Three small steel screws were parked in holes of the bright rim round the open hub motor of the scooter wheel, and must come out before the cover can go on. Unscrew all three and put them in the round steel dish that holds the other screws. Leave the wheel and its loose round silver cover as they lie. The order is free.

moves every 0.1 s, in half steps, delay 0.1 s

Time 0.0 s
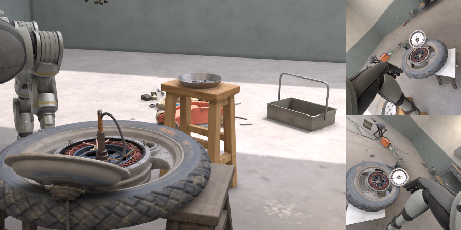C518 R403506528500600500549500413081t513490603i518589604m503590605r489590602l476588586e323501559 L441521586500600500451500587081t513510603i518411604m503410605r489410602l476412586e402433664

hold
R500504500e500506487 L500504500
R498514501501500502500e499514485 L499512503501500502500e504502495
R498526501503500501500e499522494 L499522503e506504490
R501530502e498526501 L498530501e507508487
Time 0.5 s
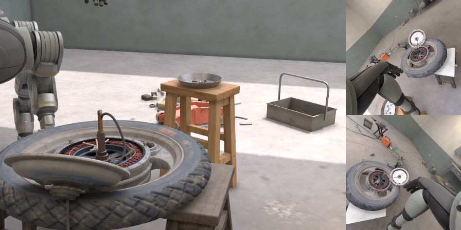C518 R403508528499600501549501413081t513490603i518589604m503590605r489590602l476588586e322502557 L441523586499600501451499587081t513510603i518411604m503410605r489410602l476412586e402434664

R500532500e498528501 L500532500502500499500e506512486
R500530500e498528501 L502530499e504514487
R501526497e498524501 L501526497e503514489
R502518499497500499500e498516501 L501520497497500499500e503510492
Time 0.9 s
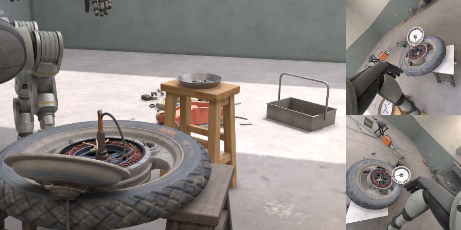C518 R403515528500600501549501413081t513490603i518589604m503590605r489590602l476588586e322508557 L441530586499600502451498587081t513510603i518411604m503410605r489410602l476412586e403436661

R502508499e499508498 L501510497e503506496
hold
hold
hold
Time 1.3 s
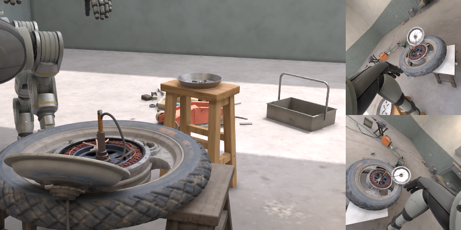C518 R403517528500600500549500413081t513490603i518589604m503590605r489590602l476588586e322511557 L441531586500600500451500587081t513510603i518411604m503410605r489410602l476412586e404438660

L500502500
hold
Li501500500r500511501l500503502
Lm501500500r500539494l501520506
Li502500500m502500500r501551474l505547495
Lr502540458l506551470
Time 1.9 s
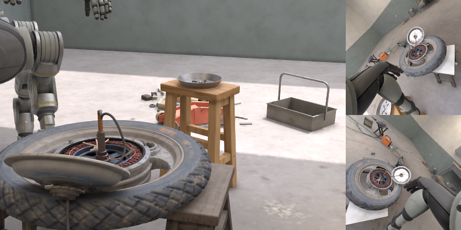C518 R403517528500600500549500413081t513490603i518589604m503590605r489590602l476588586e322511557 L441532586500600500451500587081t513510603i518411604m504411605r489426603l477419589e404438660

Lr502518462l504531461
Lr500504479l501507471
Lr501500493l500500490
Lt500499500i500503501m500501500r500500497l500499496
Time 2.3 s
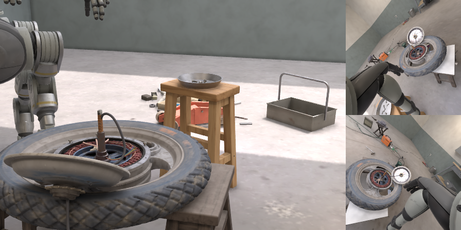C518 R403517528500600500549500413081t513490603i518589604m503590605r489590602l476588586e322511557 L441532586500600500451500587081t513511603i520411604m505411605r491466558l482468554e404438660

L503506489t500496501i500507501m500504500
L508516476500496500500t500493501i500510501m500508500
R500500500 L514528461500494500500t500491501i500510500m500510500
L519536450500494500500t500490500i500510500m500510500
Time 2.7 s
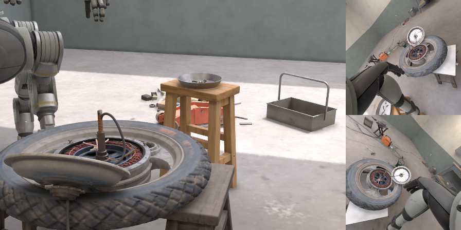C518 R403517528500600500549500413081t513490603i518589604m503590605r489590602l476588586e322511557 L442533583500600500450500587078t513507604i520419606m505415605r491466556l482467551e403443659

L523542436500492500500t500489500i500510500m500510500
L525548426500490500500t500489500i500511500m500511500
L526552421500490500500t500489500i500511500m500511500
L527552423500490500500t500489500i500511500m500511500
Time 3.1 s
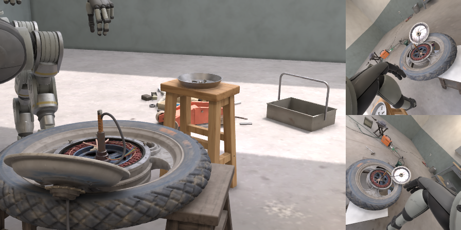C518 R403517528500600500549500413081t513490603i518589604m503590605r489590602l476588586e322511557 L447543569500600500445500583051t513494604i520432606m505428605r491466555l482467551e403466653

L527552423499492498500t500489500i500511500m500511500
L526552421499492498500t500490500i500506500m500511500
L526552421500490500500t500490500i500506500m500505500e511584422
L525552422500490500500t500497500m500505500e527570427
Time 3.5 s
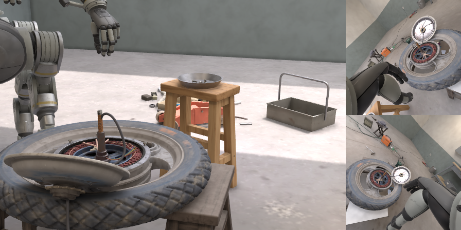C518 R403517528500600500549500413081t513490603i518589604m503590605r489590602l476588586e322511557 L453555552500600500439501579025t513481605i520444606m505442605r491466555l482467551e404489637

L526552421500490500500t500496500m500504500e533560429
L527552423500490500500t500495499i500504499m500504499l501500499e536552427
L525548426500490500500t499500500i500500499m500501500e530544428
L522544434500492500500t500499500i500499500e532536436
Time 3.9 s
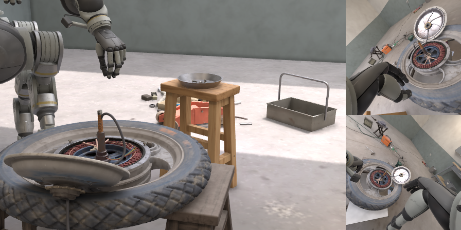C518 R403517528500600500549500413081t513490603i518589604m503590605r489590602l476588586e322511557 L459566534500600500433500574014t513474604i520448605m505447605r491466555l482467550e410503621

L517536446500494500500e527526448
L514528459500494500500e515520456
L510518472e508512469
L505510484e510506486
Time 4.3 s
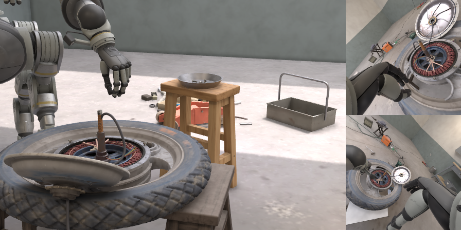C518 R403517528500600500549500413081t513490603i518589604m503590605r489590602l476588586e322511557 L463575522500600500429500571014t513474604i520447605m505447605r491466555l482467550e416509608

L503504492e511502494
Lm500501500e504500500
hold
hold
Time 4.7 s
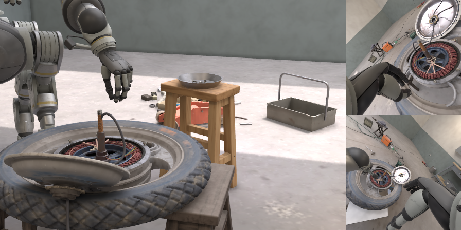C518 R403517528500600500549500413081t513490603i518589604m503590605r489590602l476588586e322511557 L464576520500600500429500570013t513473604i520447605m505448605r491466555l482467550e418510606

L491504491500504500500
L480510483500512500500
L471514475500518500500
L464516469500524500500
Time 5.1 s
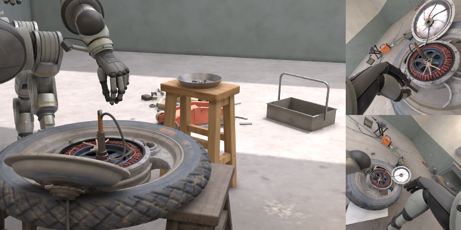C518 R403517528500600500549500413081t513490603i518589604m503590605r489590602l476588586e322511557 L461578517500600500433500575013t513473604i520447605m505448605r491466555l482467550e418510606

L455520461500528500500e528502485
L450524456500532500500e535502481
L449524454500532500500e532504474
L448524457500532500500
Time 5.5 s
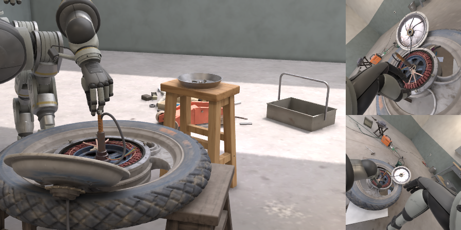C518 R403517528500600500549500413081t513490603i518589604m503590605r489590602l476588586e322511557 L451582508500600500451500587013t513473604i520447605m505448605r491466555l482467550e423511602

L452524460498530501500
L459524465498528501500
L471522475500522500500
L480520483500516500500
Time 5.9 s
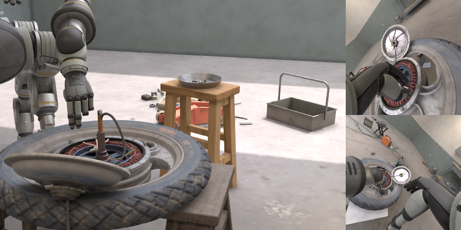C518 R403517528500600500549500413081t513490603i518589604m503590605r489590602l476588586e322511557 L441588500501600499472501596013t513473604i520447605m505448605r491466555l482467550e428512595

L489516492500510500500
L496512497500506500500
hold
hold
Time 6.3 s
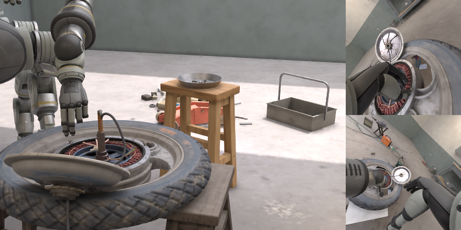C518 R403517528500600500549500413081t513490603i518589604m503590605r489590602l476588586e322511557 L439591498501600500479500598013t513473604i520447605m505448605r491466555l482467550e431512592

hold
Le512496498
Le530492498
Le538490496
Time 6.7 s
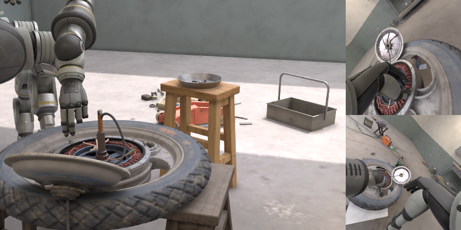C518 R403517528500600500549500413081t513490603i518589604m503590605r489590602l476588586e322511557 L439591498501600500479501598013t513473604i520447605m505448605r491466555l482467550e432512592

Le539490493
L497506499501498502500e527494491
L489520497501494502500e491506487
L480528492500488500500e460514485
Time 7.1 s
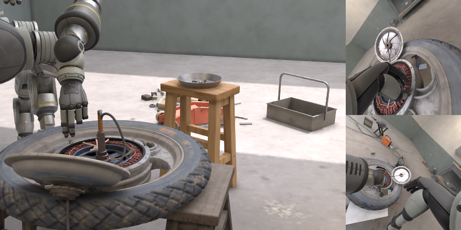C518 R403517528500600500549500413081t513490603i518589604m503590605r489590602l476588586e322511557 L439592498500600500477500597013t513473604i520447605m505448605r491466555l482467550e439510590

L476524492500486500500e452514487
L479516499500490500500e460510496
L486508512
L506502524500498500500
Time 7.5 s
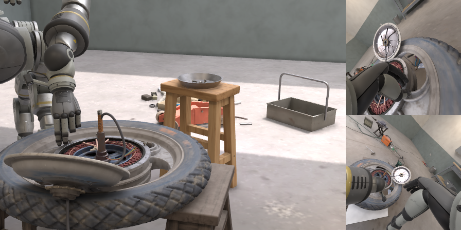C518 R403517528500600500549500413081t513490603i518589604m503590605r489590602l476588586e322511557 L434596498500600500470500595013t513473604i520447605m505448605r491466555l482467550e431513588

L543500531m500499500
L561500518
L560502489
L511502465i499504499m499503499
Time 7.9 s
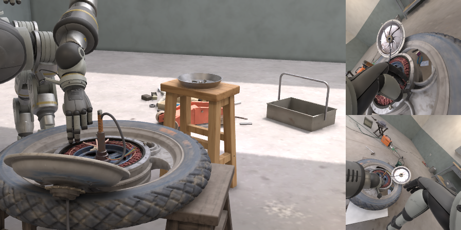C518 R403517528500600500549500413081t513490603i518589604m503590605r489590602l476588586e322511557 L442596501500600500469500595015t513474604i520446606m505446606r491466555l482467550e435511591

L470498464
L455500483
L464498501
L495498512t505495499
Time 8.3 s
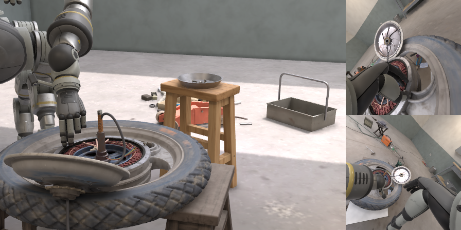C518 R403517528500600500549500413081t513490603i518589604m503590605r489590602l476588586e322511557 L436596496500600500469500595015t511476605i520448605m505448605r491466555l482467550e432513586

L532500522t501498500
L545500513
L529500496t499500500
L502500483
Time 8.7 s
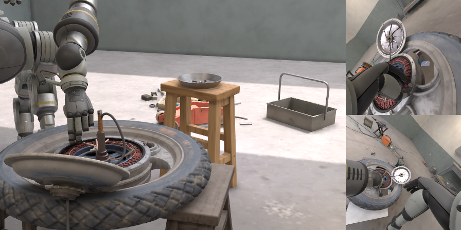C518 R403517528500600500549500413081t513490603i518589604m503590605r489590602l476588586e322511557 L442596499500600500469500595013t513473605i520448605m505448605r491466555l482467550e435512589

L469500480
L452500489e472508494
L453498509t505499500
L482498525t506496500
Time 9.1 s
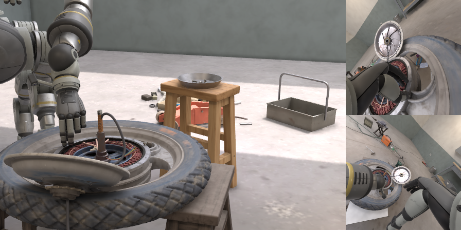C518 R403517528500600500549500413081t513490603i518589604m503590605r489590602l476588586e322511557 L436596496500600500469500595015t510475605i520448605m505448605r491466555l482467550e432513586

L535500533t502499500
L561500518
L540502490t499500500m500503499
L502500470
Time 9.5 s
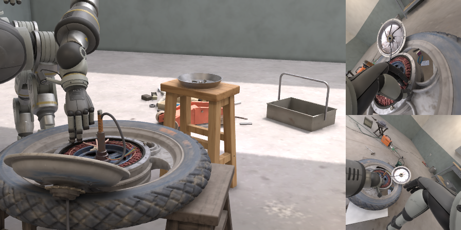C518 R403517528500600500549500413081t513490603i518589604m503590605r489590602l476588586e322511557 L443596501500600500469500595013t513473605i520447605m505448605r491466555l482467550e436511590

L469498467
R500500500 L452500487
L454500511t505498500
L484500526
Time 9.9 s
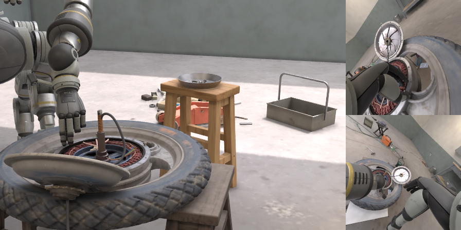C518 R403517528500600500549500413081t513490603i518589604m503590605r489590602l476588586e322511557 L436596496500600500469500595015t510476605i520448605m505448605r491466555l482467550e432513587

L535500533
L559500519
L539502489
L503500467
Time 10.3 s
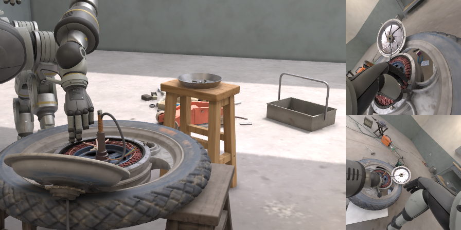C518 R403517528500600500549500413081t513490603i518589604m503590605r489590602l476588586e322511557 L442596501500600500469500595014t513474605i520447605m505448605r491466555l482467550e435511591

L469498467
L452500487e471508492
L452500512e474504516
L483500527t505495499
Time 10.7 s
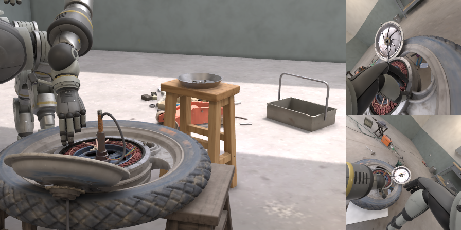C518 R403517528500600500549500413081t513490603i518589604m503590605r489590602l476588586e322511557 L436596496500600500469500595015t511476605i520448605m505448605r491466555l482467550e433513586

L535500533t501499500
L558498517
L540502490
L504502469
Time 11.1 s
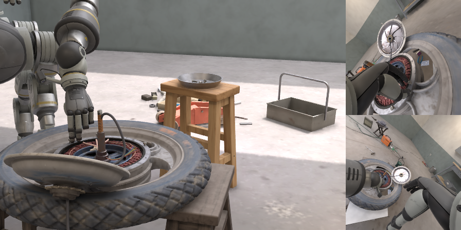C518 R403517528500600500549500413081t513490603i518589604m503590605r489590602l476588586e322511557 L442596501500600500469500595014t513474605i520447605m505448605r491466555l482467550e436511591

L467498467
L452498487
L455498508
L487500527t502496499
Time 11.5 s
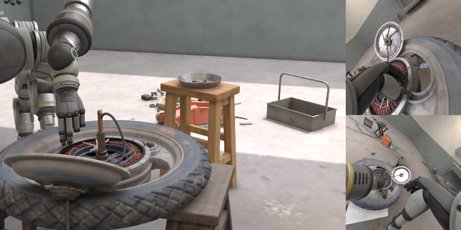C518 R403517528500600500549500413081t513490603i518589604m503590605r489590602l476588586e322511557 L436595496500600500469500595015t512475605i520448605m505448605r491466555l482467550e432513587

L535500533t500499499
L559500526
L540502515
L513502507
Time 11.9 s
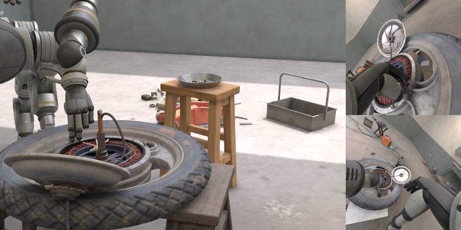C518 R403517528500600500549500413081t513490603i518589604m503590605r489590602l476588586e322511557 L442596502500600500469500595014t513474604i520447605m505448605r491466555l482467550e435511591

hold
hold
L501500493
L504502487
L507502492
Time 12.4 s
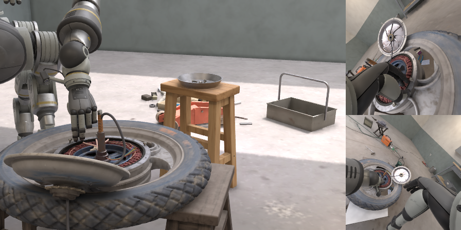C518 R403517528500600500549500413081t513490603i518589604m503590605r489590602l476588586e322511557 L443596502500600500469500595013t512474604i520448605m505448605r491466555l482467550e436511591

L508500498
L507500492
L502500483
L478500480e492504484
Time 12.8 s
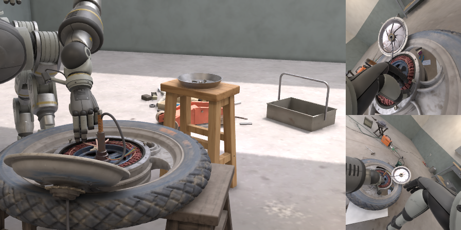C518 R403517528500600500549500413081t513490603i518589604m503590605r489590602l476588586e322511557 L445596500500600500469500595013t512474604i520448605m505449604r491466555l482467550e437511589

L453500484m500498501
L455500505
L473500526t502498500
L522500534
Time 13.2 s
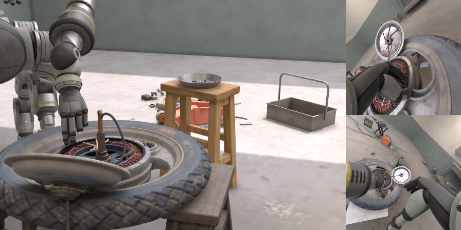C518 R403517528500600500549500413081t513490603i518589604m503590605r489590602l476588586e322511557 L437596498500600500469500595014t511475604i520448605m505448605r491466555l482467550e433512588

L559500526
L549502499m500503499
L515502472
L478498466
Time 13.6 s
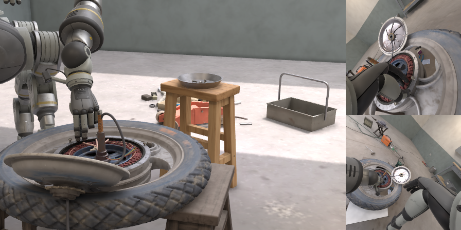C518 R403517528500600500549500413081t513490603i518589604m503590605r489590602l476588586e322511557 L445596502500600500469500595013t512473604i520447605m505447605r491466555l482467550e438511591

L456500480
L455500505
L472498524t502499500
L521500532
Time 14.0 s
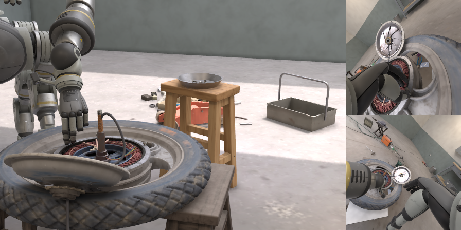C518 R403517528500600500549500413081t513490603i518589604m503590605r489590602l476588586e322511557 L438595498500600500469500595014t511474604i520448605m505448605r491466555l482467550e433512588

L560502528
L552502500e541490492
L516502471e518500470
L477498465
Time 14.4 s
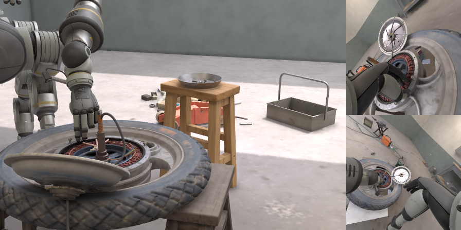C518 R403517528500600500549500413081t513490603i518589604m503590605r489590602l476588586e322511557 L445596502500600500469500595013t512474604i520447605m505448605r491466555l482467550e438510591

L453500479
L455500505
L473498526
L522500534
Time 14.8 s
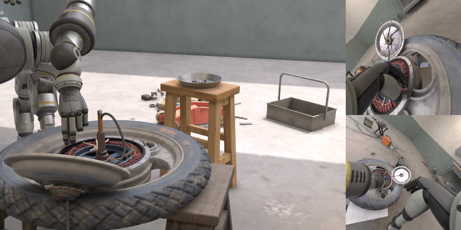C518 R403517528500600500549500413081t513490603i518589604m503590605r489590602l476588586e322511557 L437595498500600500469500595014t512475604i520448605m505448605r491466555l482467550e433512588

L559500526
L549502499
L515502472
L477498465
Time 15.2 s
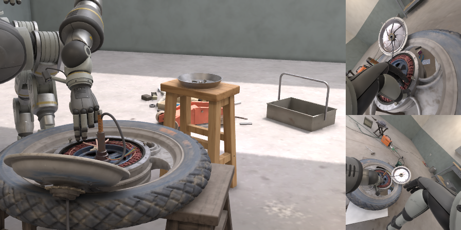C518 R403517528500600500549500413081t513490603i518589604m503590605r489590602l476588586e322511557 L445595502500600500469500595013t512474604i520448605m505448605r491466555l482467550e438511591

L456500480
L455500505
L473498526
L522500534e521490527
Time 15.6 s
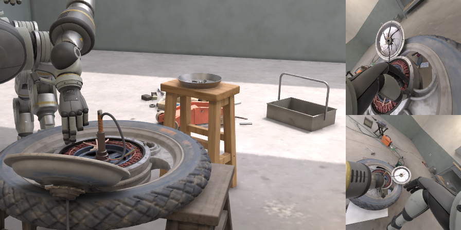C518 R403517528500600500549500413081t513490603i518589604m503590605r489590602l476588586e322511557 L438595498500600500469500595014t512475604i520448605m505448605r491466555l482467550e433512589

L559502526e549482515
L549502499
L515502472
L477498465
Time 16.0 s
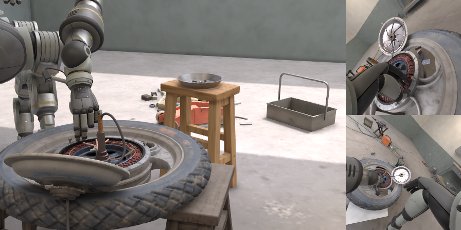C518 R403517528500600500549500413081t513490603i518589604m503590605r489590602l476588586e322511557 L445595501500600500469500595013t512474604i520448605m505448605r491466555l482467550e439511589

L456500480
L455498505
L473498526
L522500534
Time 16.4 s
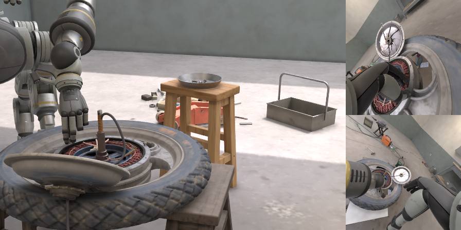C518 R403517528500600500549500413081t513490603i518589604m503590605r489590602l476588586e322511557 L437595498500600500469500595014t512474604i520448605m505448605r491466555l482467550e434512589

L559502530
L550502519
hold
hold
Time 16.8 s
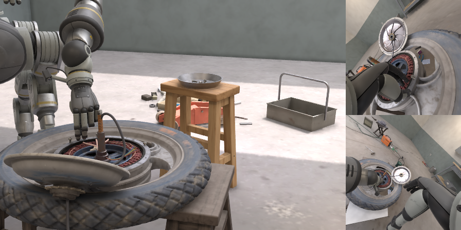C518 R403517528500600500549500413081t513490603i518589604m503590605r489590602l476588586e322511557 L445595504500600500469500595013t512474604i520447605m505448605r491466555l482467550e438510593

hold
L501502481
L497502463
L474500464
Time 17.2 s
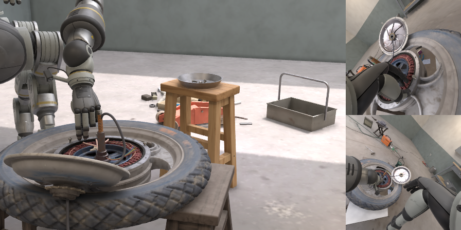C518 R403517528500600500549500413081t513490603i518589604m503590605r489590602l476588586e322511557 L445595502500600500469500595013t512474604i520448605m505448605r491466555l482467550e439510591

L455498478e474510484
L464498496
L486500512
L520500521
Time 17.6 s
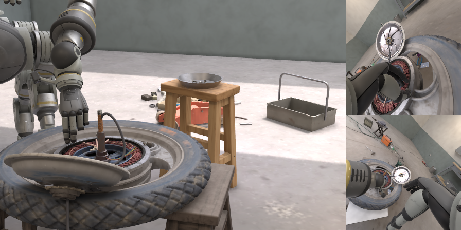C518 R403517528500600500549500413081t513490603i518589604m503590605r489590602l476588586e322511557 L438595497500600500469500595015t511475605i520448605m505448605r491466555l482467550e435512588

L546500519
L538500500
L512500485
L478500480
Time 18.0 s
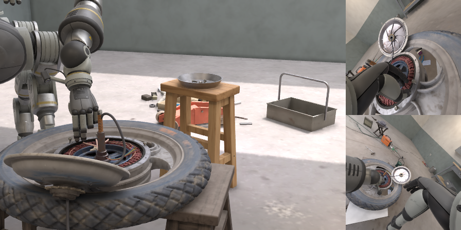C518 R403517528500600500549500413081t513490603i518589604m503590605r489590602l476588586e322511557 L445595500500600500469500595013t512474604i520448605m505448605r491466555l482467550e439510590

L454500486
L454500506
L474498525
L522500534
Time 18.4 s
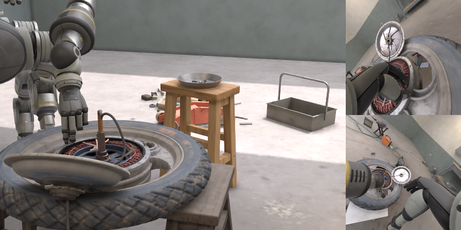C518 R403517528500600500549500413081t513490603i518589604m503590605r489590602l476588586e322511557 L437595498500600500469500595014t512474604i520448605m505448605r491466555l482467550e434512589

L560502528
L549502499
L514502470
L475500466e490508472
